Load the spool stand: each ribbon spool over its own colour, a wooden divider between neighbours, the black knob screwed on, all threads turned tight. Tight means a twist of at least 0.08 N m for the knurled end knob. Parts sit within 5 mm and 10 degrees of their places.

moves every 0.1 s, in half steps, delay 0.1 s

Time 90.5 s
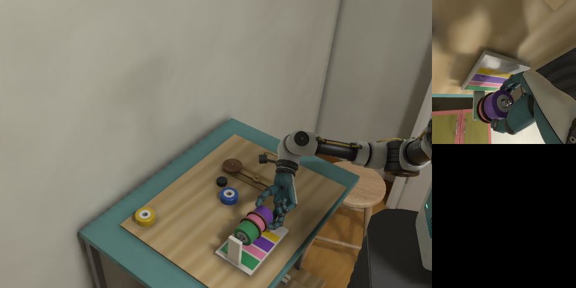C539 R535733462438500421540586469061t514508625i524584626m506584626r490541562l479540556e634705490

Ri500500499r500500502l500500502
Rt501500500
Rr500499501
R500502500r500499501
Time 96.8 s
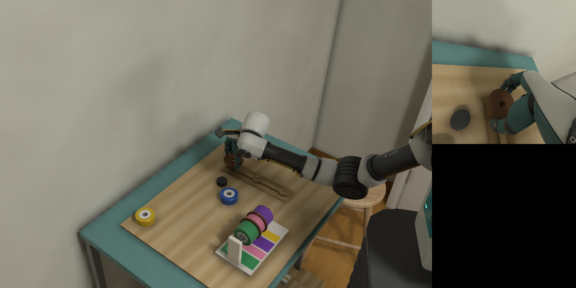C539 R516740531492599489474509596060t515509624i524584625m506585625r490541557l478542551e595708473

R525484449450510521500t501513499r500501499
R528486445445510516500
R532490442445512508500
R536490440444512502500
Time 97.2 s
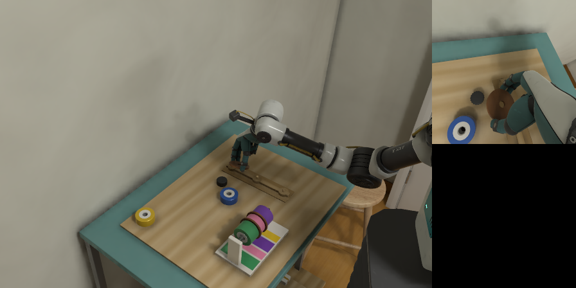C539 R521736519478587456478539589060t515509624i524584625m506584625r490542556l478542551e607707483

R540496440441516496500
R544500441439522490500
R544504441436528485500i499494500m500494500r500501500
R546506437433532479500
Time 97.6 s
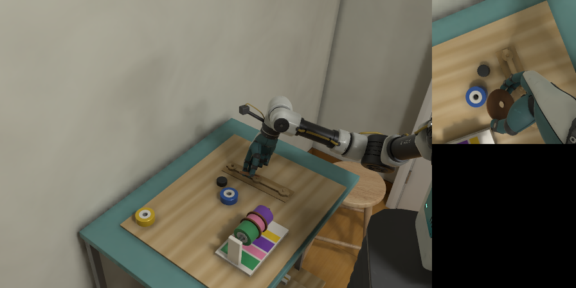C539 R529734506472564428491572568060t515509624i524584625m506584625r490542556l478542551e619702493

R547506435431534473500
R549506433430536469500
R549504429430540465500
R548502423428542463500
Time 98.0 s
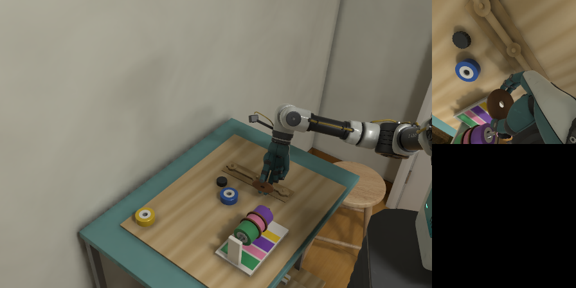C539 R539734492461531413519595526060t515509624i524584626m506585626r490543556l478542551e629696500

R538500422432538467500
R522500421441536472500
R505502431458528482500
R489502451479516492500
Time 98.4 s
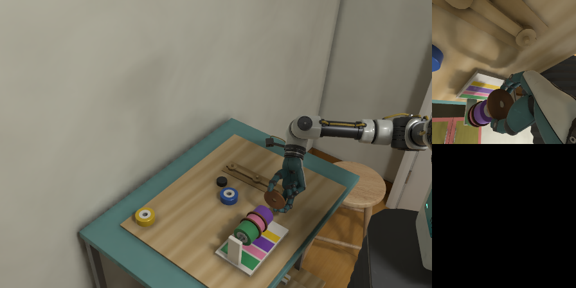C539 R545732475441502419540587473060t515509624i524584626m506585626r490543556l478542551e641692502

R483502472
R487502487
hold
hold
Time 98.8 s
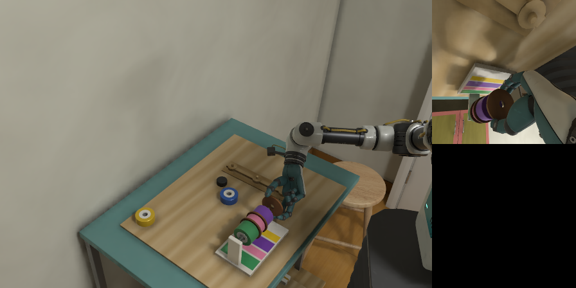C539 R542732471439500421540586469060t515509624i524584626m506585626r490543556l478542551e640695500

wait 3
R498504498
hold
R498504500
hold
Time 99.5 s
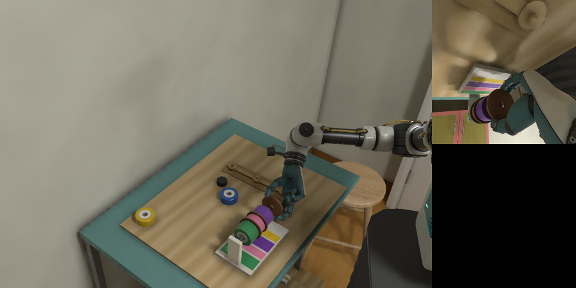C539 R542733471439500421540586469060t515509624i524584626m506585626r490543556l478542551e640695499

hold
R493502493500502500500
R487502487502504500500
R482502482
R482500478
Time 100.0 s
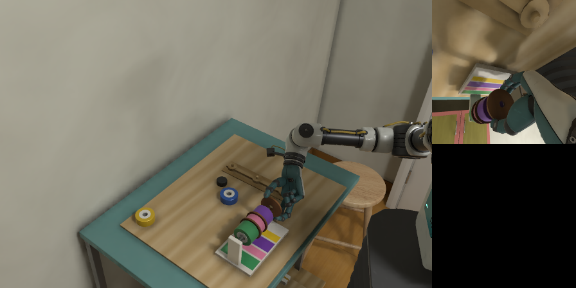C539 R541733470438501422540586469060t515509624i524584626m506585626r490543556l478542551e639697498

R481500476
R482502478
R484504480
R486502483
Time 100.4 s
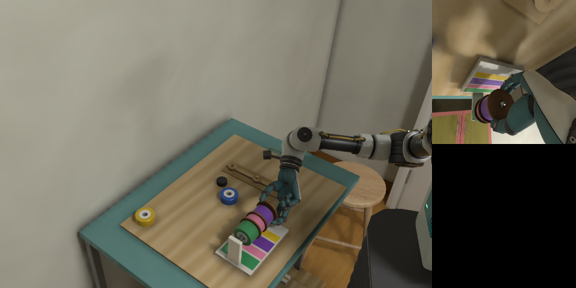C539 R538733466438501422540587469060t515509624i524584626m506585626r490543556l478542551e637701494

R491502487
R493502491
R495502494
hold
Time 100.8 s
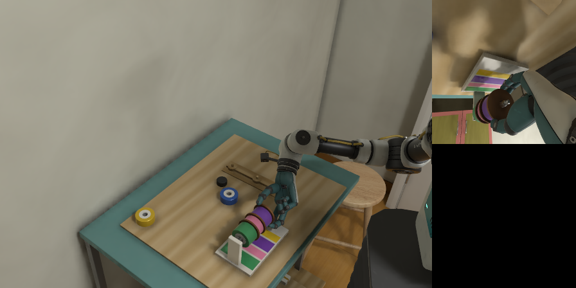C539 R536733463438501422540586469060t515509624i524584626m506585626r490543556l478542551e636703492

hold
Rt501510500i499494500m500495499
Rt500503500i500498500m500498500
Rt500499500i500501500m500501500
Rt500497500i500504500m500504500
Rt500496500i500505500m500505500
Rt500493500i500507500m500507500r500498503l500498504
